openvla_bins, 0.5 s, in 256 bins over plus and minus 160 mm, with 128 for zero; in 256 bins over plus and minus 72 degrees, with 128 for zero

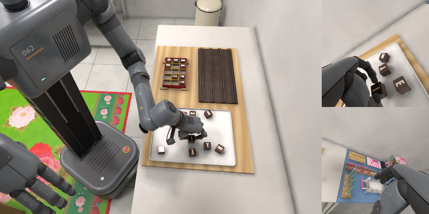R -224 138 439, 3 56 83, 82 45 -34, 96, tips 17 -13 122, 29 106 123, 6 107 125, -18 107 121. L 123 122 913, 3 55 83, -98 17 -7, 11, tips 17 -26 108, 26 -64 110, 6 -44 69, -13 -41 61. Camera 890, -3 -56 -83

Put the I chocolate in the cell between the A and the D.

128 128 128 128 128 128 255 128 128 128 128 128 128 128 128 128 128 128 128 120 60 164 130 149 160 0 128 128 128 128 128 128 128 127 127 128 127 127
